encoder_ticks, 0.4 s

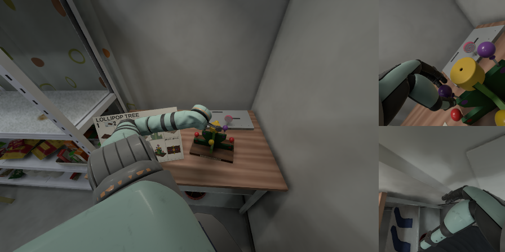R joints -56 35 -8 133 63 -24 78, 167 -224 56, 44 86 -27, 55 -50 -67, 81, tips 13 -10 103, 18 89 104, 3 90 105. L joints 0 63 -2 134 59 -117 113, 380 423 190, 12 14 -98, -74 -65 -18, 32, tips 12 -15 105, 18 -60 106, 3 -60 105. Torso joints 306. Base. Head 56 42. Camera 70 70 639, 37 61 -70, 83 -56 -5
1407,2441,1956,3563,2765,1777,2936,81,13,-10,103,18,89,104,3,90,105,2052,2769,2024,3577,2715,712,3336,32,12,-15,105,18,-60,106,3,-60,105,306,0,0,2048,2684,2527

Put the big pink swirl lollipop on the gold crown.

1407,2441,1956,3564,2765,1776,2937,81,13,-10,103,18,89,104,3,90,105,2092,2786,2060,3571,2798,680,3332,35,13,-15,105,18,-63,105,3,-63,105,306,0,0,2048,2684,2527
